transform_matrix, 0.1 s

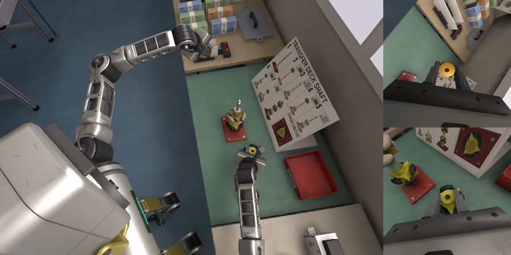R 571 49 57, 62 44 -65, 58 -82 0, 31. L 584 443 308, 57 23 -79, 79 13 60, 35. Base. Camera 237 -134 958, 16 42 -89, 86 -50 -8
right matrix: 0.534 0.579 0.616 0.571 0.379 -0.815 0.438 0.049 0.756 -0.001 -0.655 0.057; gripper: 0.031
left matrix: -0.239 0.789 0.566 0.584 0.964 0.126 0.233 0.443 0.113 0.601 -0.791 0.308; gripper: 0.035
base: 0.000 0.000 0.000

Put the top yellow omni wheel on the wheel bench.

right matrix: 0.535 0.580 0.615 0.571 0.379 -0.815 0.439 0.049 0.755 -0.001 -0.655 0.057; gripper: 0.046
left matrix: -0.239 0.789 0.566 0.584 0.964 0.126 0.233 0.443 0.112 0.602 -0.791 0.308; gripper: 0.025
